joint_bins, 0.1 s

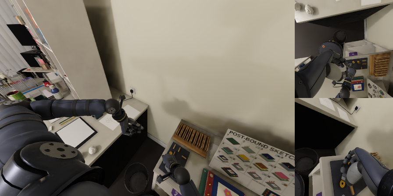R joints 2 10 -47 94 5 -51 5, 376 42 37, 1 0 -100, 73 69 1, 5, tips 18 32 107, 18 60 108, 6 44 65, -10 42 58, -22 41 53. L joints 29 83 -48 132 83 -59 156, 388 235 305, 33 -81 -49, 19 -45 87, 17, tips 15 -31 125, 24 -62 126, 6 -63 125, -10 -40 66, -21 -39 60. Torso joints 867. Base. Camera 125 42 809, 67 37 -64, 48 -88 0

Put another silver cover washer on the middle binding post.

128 135 131 138 135 123 126 5 128 128 128 128 128 128 128 128 128 128 128 128 128 128 128 128 128 128 128 128 128 128 44 128 128 128 128 128 128 128 128 128 128 128 128 128 128 128 128 128 128 128
